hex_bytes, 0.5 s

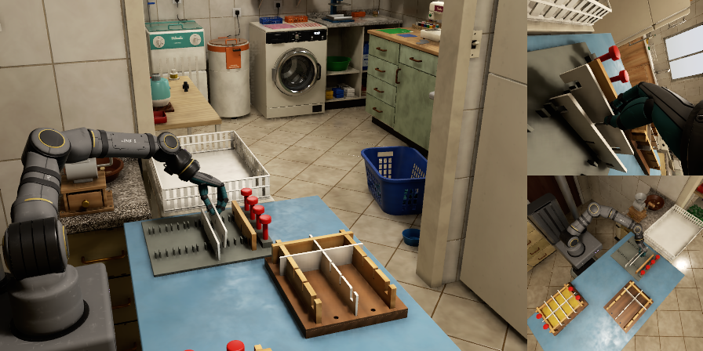R -140 674 1361, 14 94 -31, 95 -4 31, 1, tips 12 32 105, 20 45 106, 5 46 105. Base. Camera 752, -1 39 92, 100 2 0

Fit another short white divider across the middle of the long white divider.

46997E66A6DF81C575FFF800800800800800800800800800800800800
